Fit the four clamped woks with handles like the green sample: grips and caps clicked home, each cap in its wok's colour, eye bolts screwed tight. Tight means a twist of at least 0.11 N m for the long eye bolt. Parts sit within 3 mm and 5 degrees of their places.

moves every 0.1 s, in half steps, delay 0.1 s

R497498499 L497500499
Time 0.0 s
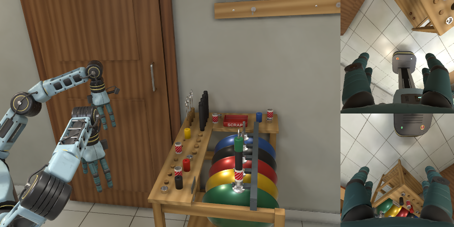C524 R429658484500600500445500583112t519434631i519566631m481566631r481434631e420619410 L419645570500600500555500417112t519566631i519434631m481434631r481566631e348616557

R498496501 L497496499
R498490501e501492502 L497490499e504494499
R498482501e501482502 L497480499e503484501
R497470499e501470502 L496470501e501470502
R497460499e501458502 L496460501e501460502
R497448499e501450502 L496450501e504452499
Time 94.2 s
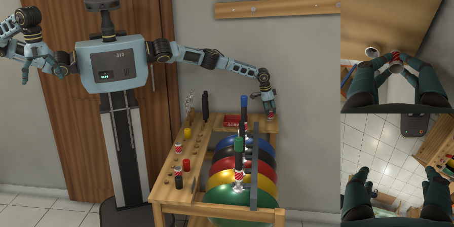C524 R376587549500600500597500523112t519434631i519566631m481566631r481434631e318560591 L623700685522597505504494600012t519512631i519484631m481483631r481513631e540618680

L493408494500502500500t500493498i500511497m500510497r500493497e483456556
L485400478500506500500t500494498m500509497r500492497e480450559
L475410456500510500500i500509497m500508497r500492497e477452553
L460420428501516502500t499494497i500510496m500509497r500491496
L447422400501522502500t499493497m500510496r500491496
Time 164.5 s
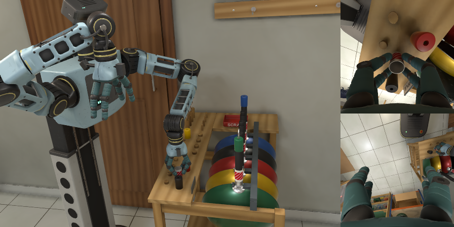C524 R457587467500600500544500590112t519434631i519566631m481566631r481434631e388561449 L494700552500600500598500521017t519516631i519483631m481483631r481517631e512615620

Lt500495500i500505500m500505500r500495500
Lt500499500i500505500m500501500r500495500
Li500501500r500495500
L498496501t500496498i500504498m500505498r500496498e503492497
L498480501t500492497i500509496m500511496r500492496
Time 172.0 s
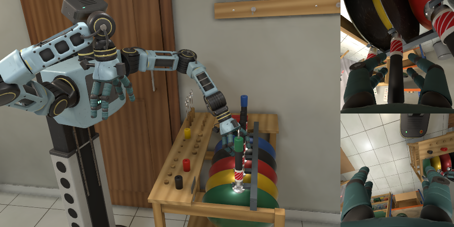C524 R457587467500600500544500590112t519434631i519566631m481566631r481434631e388561449 L559677549536585461574499568043t518530631i519471631m481471631r481530631e510607638

L505410492562500558500
L500404489558502557500
L496390489545502545500
L482398492528502528500
L466428494516502513500
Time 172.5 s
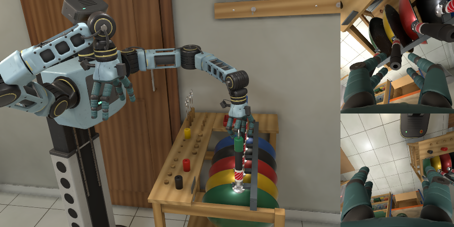C524 R457588466500600500544500590112t519434631i519566631m481566631r481434631e388561449 L560658548504600495574500567042t518529631i519471631m481471631r481530631e515597617

L439470491508504505500
L408510483503506503500
L380536477501508502500
L357552473501510502500
L346560471500512500500
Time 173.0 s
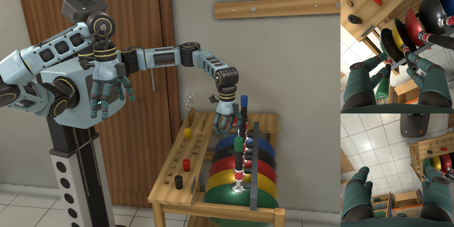C524 R457587467500600500544500590112t519434631i519566631m481566631r481434631e388561449 L544655545501600500577499564042t518529631i519471631m481471631r481530631e515593616

L340564473501512502500
L344572473499512503500
L349582474499512503500
L360592474499512503500
L374596477499510503500
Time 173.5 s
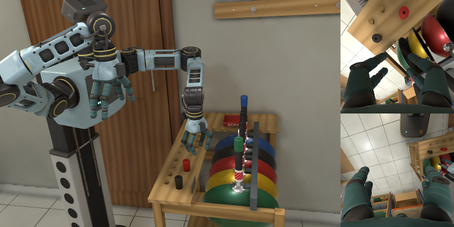C524 R457587467500600500544500590112t519434631i519566631m481566631r481434631e388561449 L513670539501600501582499558042t518529631i519471631m481471631r481530631e515599615

L397584483499508503500
L425564488498506501500
L453540494498504501500
L476520498
hold
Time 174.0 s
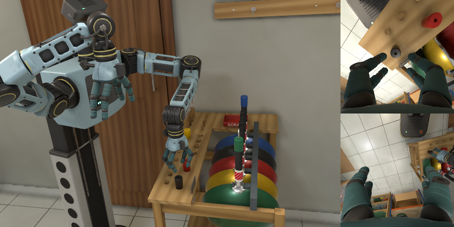C524 R457588466500600500544500590112t519434631i519566631m481566631r481434631e388561449 L495684535501600500584499554042t518529631i519471631m481471631r481530631e514607607

hold
hold
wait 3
L498518501t500496500i500504500m500504500r500495500e498504494
L496540501e496512489
L496564501t500496500i500504500m500504500r500495500
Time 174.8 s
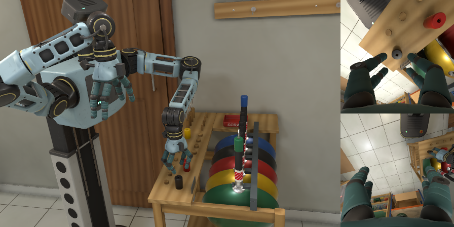C524 R457587467500600500544500590112t519434631i519566631m481566631r481434631e388561449 L495686535500600500585500553039t518527631i519473631m481473631r481528631e514608606

L499574503t500496500i500504500m500504500r500495500
L499568503t500496500i500504500m500504500r500495500
L499554503t500496500i500504500m500504500r500495500
L499532503t500496500i500504500m500504500r500495500
Lt500496500i500504500m500504500r500495500
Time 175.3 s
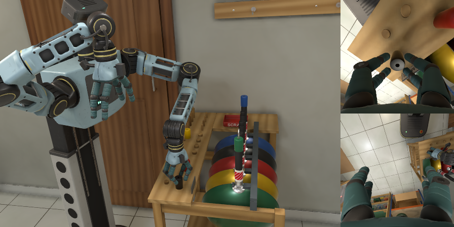C524 R457588467500600500544500590112t519434631i519566631m481566631r481434631e388561449 L494699535500600500585500553027t518521631i519478631m481478631r481520631e512614603

Lt500496500i500504500m500504500r500495500
Lt500496500i500504500m500504500r500495500
Lt500496500i500504500m500504500r500495500
Lt500496500i500504500m500504500r500495500
Lt500496500i500504500m500504500r500495500
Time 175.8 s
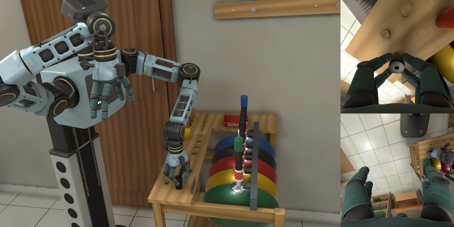C524 R457588467500600500544500590112t519434631i519566631m481566631r481434631e388561449 L494700535500600500585500553015t518515631i519484631m481484631r481513631e511615603

Lt500501500i500499500m500504500r500501500
Lt500498499i500505498m500504499r500495498
L499496503t500491496i500515494m500513494r500485493
L499482503t500489496i500518493m500515493r500482492
L501462504t500490496i500516493
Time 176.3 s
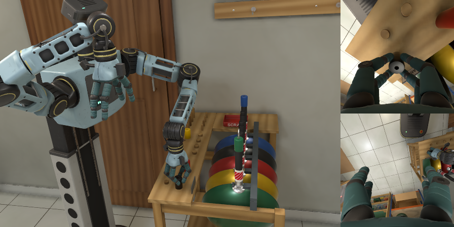C524 R457588467500600500544500590112t519434631i519566631m481566631r481434631e388561449 L494700535500600500585500553011t519513630i519486630m481488630r481510630e511615603

L511444511r500486494
L524432523
L548428542i500516493m500513494r500485493
L570426561t500490495i500519491m500516492r500483491
L594422578t500488495i500521490m500518491r500481490
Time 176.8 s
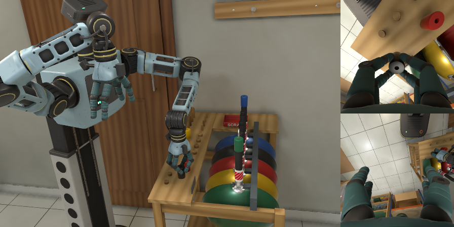C524 R457588466500600500544500590112t519434631i519566631m481566631r481434631e388561449 L499688539500600500585500553009t519512630i519487630m481489630r481509630e514609609

L607416590i500522489m500519491r500480489e499444605
L613412596m500518491
L615412600r500480489
L615412600
L617410599
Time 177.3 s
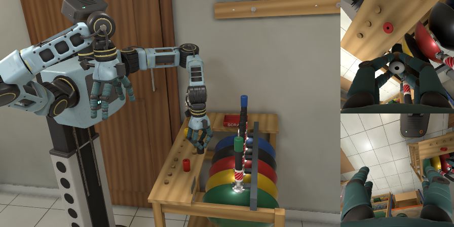C524 R457587467500600500544500590112t519434631i519566631m481566631r481434631e388561449 L521671557500600499585500553007t519511629i519487630m481490629r481509630e513599630

L617410599
L617410599
L617412599
L617410599
L615410600e495472508
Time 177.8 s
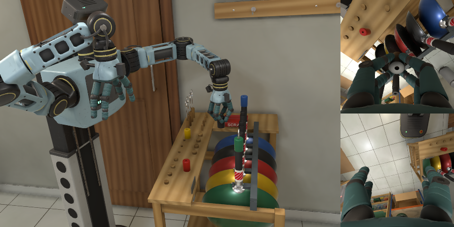C524 R457587467500600500544500590112t519434631i519566631m481566631r481434631e388561449 L545653577500600499585501553007t519511629i519487630m481490629r481509630e508593644

L614412598
L602420590
L588430576
L564448555
L541466536
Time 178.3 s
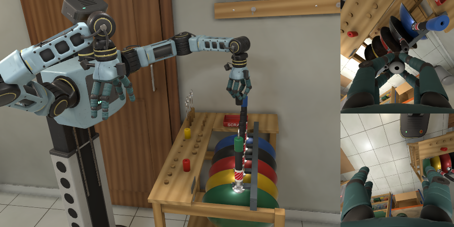C524 R457587467500600500544500590112t519434631i519566631m481566631r481434631e388561449 L567637595499600499585501553007t519511629i519487630m481490629r481509630e507588645

L520482520
hold
L501496504
hold
hold
hold
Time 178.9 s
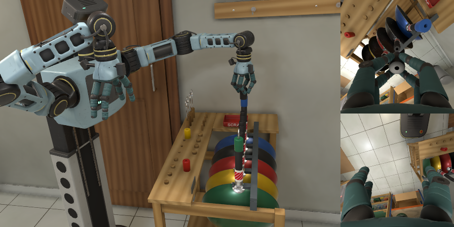C524 R457587467500600500544500590112t519434631i519566631m481566631r481434631e388561449 L571634599500600500585500553007t519511629i519487630m481490629r481509630e508587643

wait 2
Lt499489495i501522489m501517492r501480489
L496498500i501522489m501517492r501480489
Li501522489m501517492r501480489
Li501522488m501517491r501480489
Li501522488m501517491r501480489
Li501522489m501517491r501480489
Li501521489m501517491r501480489
Li501521489m502517491r501480489
L498504501i502521489m502517492r502480489
L498514501i502521489m502517492r502480489
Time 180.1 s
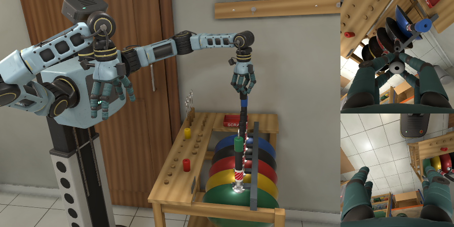C524 R457587467500600500544500590112t519434631i519566631m481566631r481434631e388561449 L571634599500600500585500553007t519511629i519487630m481490629r481509630e508587643

L496536501i502521489m502517492r502480489
L497562503t498489495i502521489m502517491r502480489
L498576505i502521489m502517491r502480489
L498570505i502521489m502517491r502480489
L497558503t499489495i502522489m502517491r502480489
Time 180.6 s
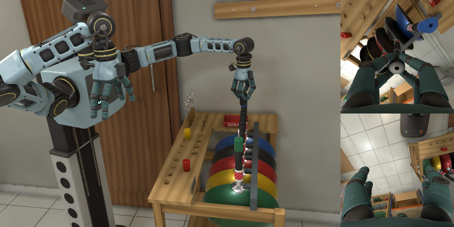C524 R457587467500600500544500590112t519434631i519566631m481566631r481434631e388561449 L571642599500600500585500553007t519511629i519487630m481489629r481509630e508590643

L496546501i502522489m502517491r502480489
L496538500i502522489m502517491r502480489
L496534500i502521489m502517491r502480489
L498530501i502521489m502517491r502480489
L498528501i502521489m502517491r502480489
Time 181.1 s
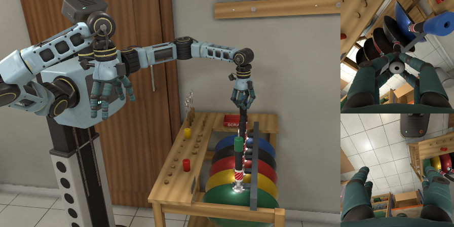C524 R457587467500600500544500590112t519434631i519566631m481566631r481434631e388561449 L571652599500600500585500553007t519511629i519487630m481489629r481509630e508593644

L496524501i502521489m502517491r502480489
L498526501i502521489m502517492r502480489
L501526502t500488495i500520490m500518491
hold
hold
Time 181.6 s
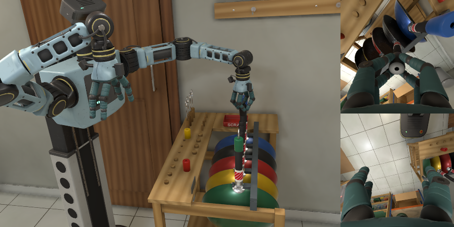C524 R456587467500600500544500590112t519434631i519566631m481566631r481434631e388561449 L570654599501600500584499554007t519511629i519488629m481490629r481508629e508594644

hold
L499514503
L499506503
L501500502
L499492503
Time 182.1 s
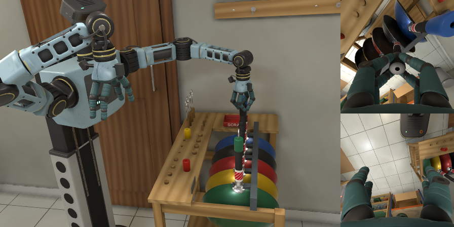C524 R456588467500600500544500590112t519434631i519566631m481566631r481434631e388561449 L570654599501600500585500553006t520511629i519488629m481491628r481508629e508594644

L498492501
hold
hold
L498494501
hold
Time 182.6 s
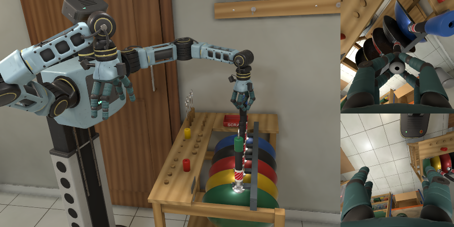C524 R457587467500600500544500590112t519434631i519566631m481566631r481434631e388561449 L571654599500600500585500553007t520510629i519488629m481490629r481508629e508594644

hold
L498496501t499494498i500511496m500509496r500490496
L498498501t500501500i500501500m500501500r500501500
Lt500502500i500498500m500498500r500502500
L498494501t500504500i500496500m500496500r500504500
L498472501t499511500i500489500m500489500r500513500
L496446501t499518501i500482501m500482501r500521501
L488438507t499514501i500484500e493474509
L474448516t499506501i500494500m500492501r500509500
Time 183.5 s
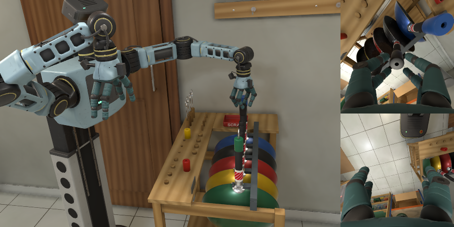C524 R457587467500600500544500590112t519434631i519566631m481566631r481434631e388561449 L571649599500600500585500553036t519526630i519473631m481476630r481525631e508592644

L450484532r500502500
L426522547
L401556565
L383576576
L373584582
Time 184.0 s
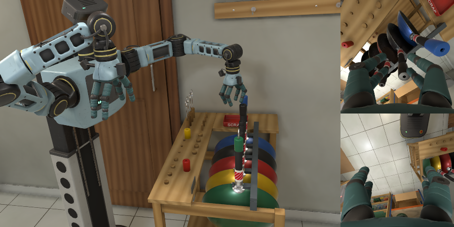C524 R457587467500600500544500590112t519434631i519566631m481566631r481434631e388561449 L558650608501600500585499553043t518529631i519470631m481471631r481529631e501592655

L369586584
L367586584
L367586584
L367586584e376508558
L369584584e375504547
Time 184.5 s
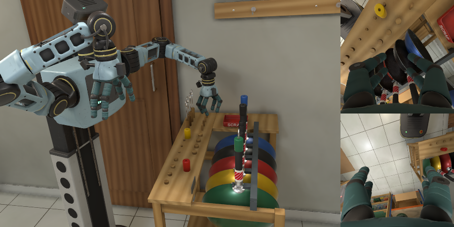C524 R457587467500600500544500590112t519434631i519566631m481566631r481434631e388561449 L532667625501600500585499553043t518529631i519470631m481471631r481529631e479597674

L375578577e380502535
L388572570
L410556556
L434540540
L462522523
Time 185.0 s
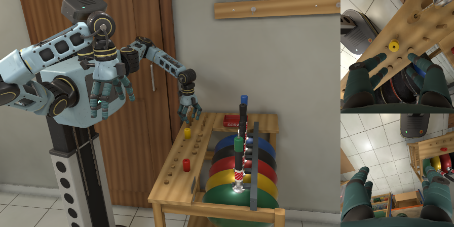C524 R457587467500600500544500590112t519434631i519566631m481566631r481434631e388561449 L509683640501600500585500553043t518529631i519470631m481471631r481529631e455596682

hold
hold
hold
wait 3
L496520501t500495500i500504500m500505500r500495500
L496542501
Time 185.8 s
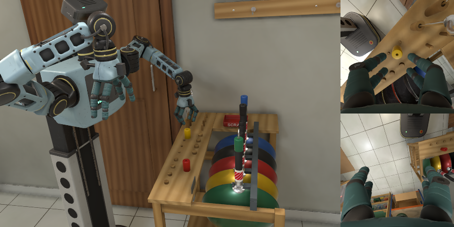C524 R457587467500600500544500590112t519434631i519566631m481566631r481434631e388561449 L506685642500600500585500553043t518529631i519470631m481471631r481529631e451595682

L496564501t500495500i500504500m500505500r500495500
L498576501t500495500i500504500m500505500r500495500
L498568501t500495500i500504500m500505500r500495500
L497552499t500495500i500504500m500505500r500495500
L496530500t500495500i500504500m500505500r500496500
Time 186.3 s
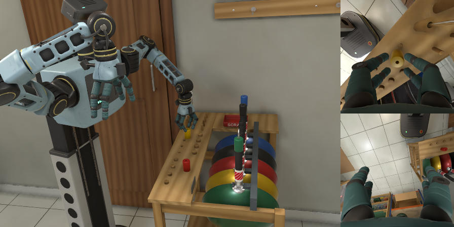C524 R457587467500600500544500590112t519434631i519566631m481566631r481434631e388561449 L506697642500600500585500553029t518521631i519476631m481478631r481522631e459596681

Lt500495500i500504500m500505500r500496500
Lt500495500i500504500m500505500r500496500
Lt500495500i500504500m500505500r500496500
Lt500495500i500504501m500505500r500496500
Lt500501500m500499500r500496500
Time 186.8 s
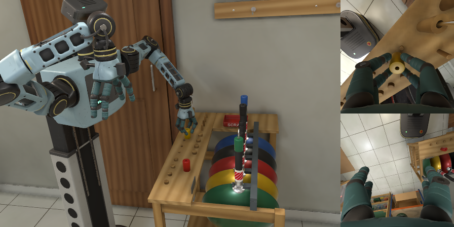C524 R457587467500600500544500590112t519434631i519566631m481566631r481434631e388561449 L506700642500600500585500553016t518514631i519482630m481485631r481516631e462597681

Li500504500r500495500
L498496501i500505500r500501500
L500476500t500499500i500501500m500502500r500499500
L500452496t500493497i500509496m500511496r500491496
L508436482t500488495i500516493m500518493r500482492
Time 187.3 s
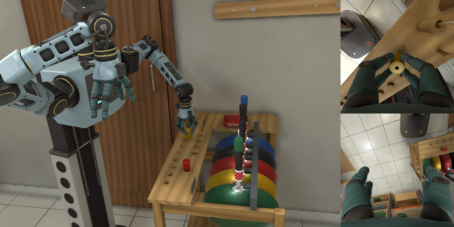C524 R457587467500600500544500590112t519434631i519566631m481566631r481434631e388561449 L506700642500600500585500553013t518514631i519486631m481484631r481514631e461596681

L518432463t500488495i500518492m500518492r500481491
L537432433t500488495i500519491m500519491r500481491
L552430406t500488495i500520490m500521490r500479490
L564426386t500487494i500521489m500522489r500479489
L570420373t499490495i500517491m500518491r500482491
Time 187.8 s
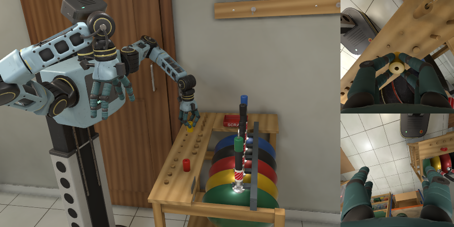C524 R457587467500600500544500590112t519434631i519566631m481566631r481434631e388561449 L511686633500600500585500553005t519510630i519488630m481488630r481511630e463596680

L572418368t499492497i500514494m500515493r500484493
L573416365t499491496i500516492m500518491r500482491
L572416364t499489495i500519491m500520490r500479490
L572416364t499490495i500517492m500518491r500482491
L571416364t499489495i500519491m500520490r500479490
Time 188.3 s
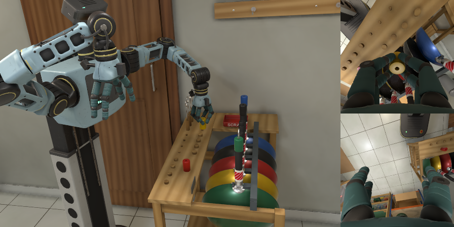C524 R457587467500600500544500590112t519434631i519566631m481566631r481434631e388561449 L527670606500600500584500554004t520509629i519489630m481488630r481511630e487597669

Re502502499 L573416365t499491496i500516492m500518491r500482491e598472386
L573416365t499492497i500514494m500515493r500484493
L573414365t499491496i500516492m500518491r500482491
L572414364t499489495i500519491m500520490r500479490
L571416366t499488494i500520489m500521489r500478488
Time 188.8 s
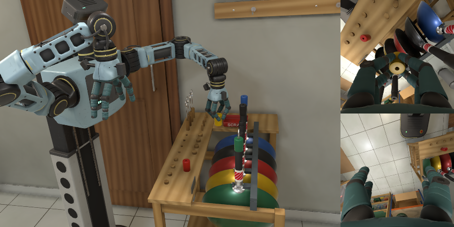C524 R457588467500600500544500590112t519434631i519566631m481566631r481434631e388561449 L542653578499600500585500553004t520509630i519489630m481488630r481511630e507592646

L569420371e536464352
L562428382i500520490e521462353
L552440406
L538454430
L524472461
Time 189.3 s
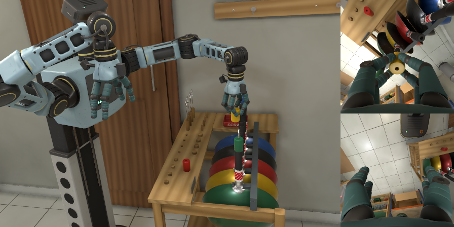C524 R457588467500600500544500590112t519434631i519566631m481566631r481434631e388561449 L556637552499600500585501553003t520509629i519489630m481488630r481511630e514585617

hold
Lt499491496i500516492m500518491r500482491
Lt499493497i500513494m500514493r500485493
hold
hold
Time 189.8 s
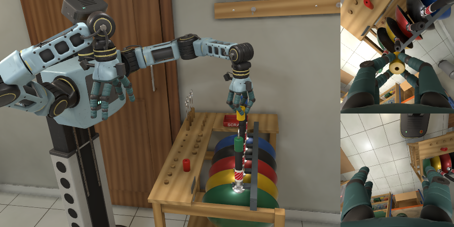C524 R457587467500600500544500590112t519434631i519566631m481566631r481434631e388561449 L559634547500600500585500553004t520509629i519489630m481488630r481511630e514584609

hold
hold
hold
L500500504
hold
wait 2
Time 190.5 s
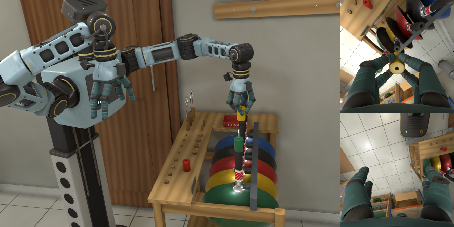C524 R457587467500600500544500590112t519434631i519566631m481566631r481434631e388561449 L559634547500600500585500553004t520509629i519489630m481488630r481511630e514584610

L497510503
L497524503
L496550506
L495570508
L495572508
L497564508
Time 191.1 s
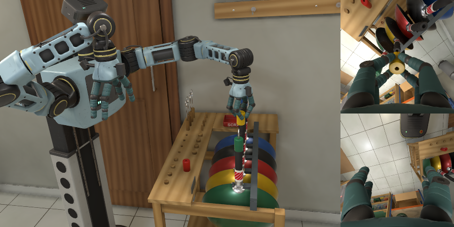C524 R457587467500600500544500590112t519434631i519566631m481566631r481434631e388561449 L559640548500600500585500553004t520509629i519489630m481488630r481511630e515586611

L498550505
L497542503
L496536501
L497534503
L499530503
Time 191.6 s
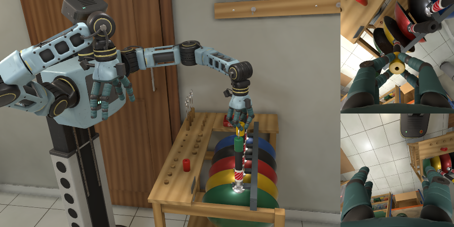C524 R457588467500600500544500590112t519434631i519566631m481566631r481434631e388561449 L559652548500600500585500553004t520509629i519489630m481488630r481511630e515591612

L500526504i500514493m500516493r500484492
L500526504t499491496i500517492m500518492r500482491
L500526504t499489495i500518491m500520491r500480490
L500526504i500519491m500521490r500479490
L500524504t499489495
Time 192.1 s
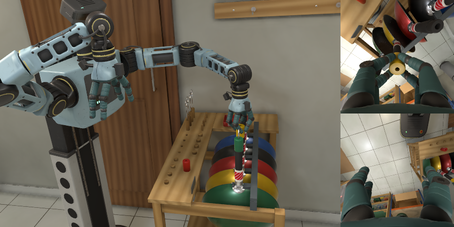C524 R456587467500600500544500590112t519434631i519566631m481566631r481434631e388561449 L559654548501600499585500553003t520509629i519490629m481489629r481511630e515592611

Li500519491
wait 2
L500516504
L500508504
L500500504
L500494504
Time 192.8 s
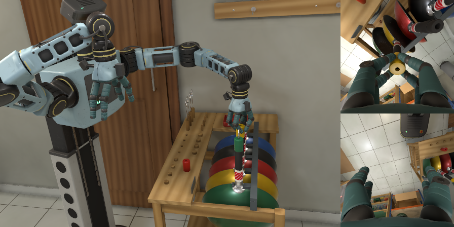C524 R456588466500600500544500590112t519434631i519566631m481566631r481434631e388561449 L559654548501600499585500553002t520508629i519490629m481489629r481511630e515592611

L500494504
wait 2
Li500519490m500520490
L498498505t499496498i500511495m500512495r500488494
Lt499510501i500495500m500496500r500505500
L500494504t499519502i500483501m500484501r500517501
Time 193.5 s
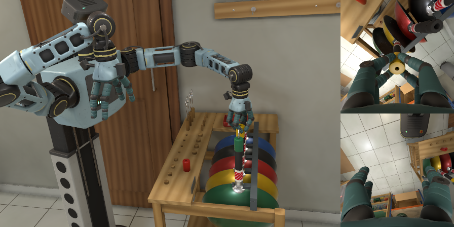C524 R457587467500600500544500590112t519434631i519566631m481566631r481434631e388561449 L559654548500600500585500553003t520509629i519489630m481488630r481511630e515592612

L500472504t499520502i500481501m500482501r500518501
L495448504i500484501m500484501r500516501
L481438507t500504500i500493500m500493500r500507500
L462446512i500499500m500498500r500502500
L428482523m500501500
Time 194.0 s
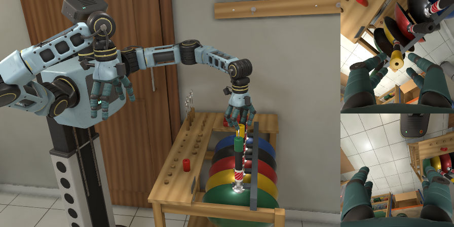C524 R457587467500600500544500590112t519434631i519566631m481566631r481434631e388561449 L558647549500600500585500553043t519530631i519470631m481470631r481530631e515589613

L398518534
L381552541
L375572543
L376590540e489526562
L378602540e490530547
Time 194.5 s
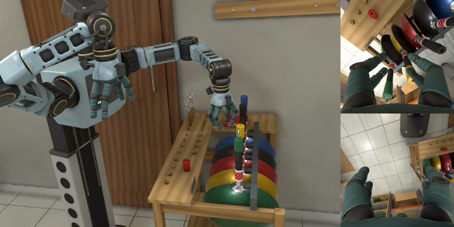C524 R457587467500600500544500590112t519434631i519566631m481566631r481434631e388561449 L540651555501600500585499553042t519529631i519471631m481471631r481530631e514590627

L377612538
L377616538
L382612538
L391602535
L413580529
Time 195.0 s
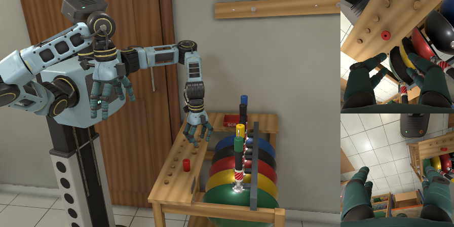C524 R457587467500600500544500590112t519434631i519566631m481566631r481434631e388561449 L516673562501600500584499553042t519529631i519471631m481471631r481530631e511597636

L438558521
L464532512
hold
hold
hold
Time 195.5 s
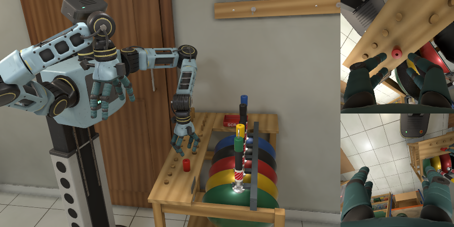C524 R457587467500600500544500590112t519434631i519566631m481566631r481434631e388561449 L503685566500600500585500553042t519529631i519471631m481471631r481530631e510602637

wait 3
L498518501t500495500i500504500m500505500r500495500
L496540501e503514486
L496564501t500495500i500504500m500505500r500495500e505520479
L497576503t500495500i500504500m500505500r500495500e503528475
L499570503500500500500t500495500i500504500m500505500r500495500
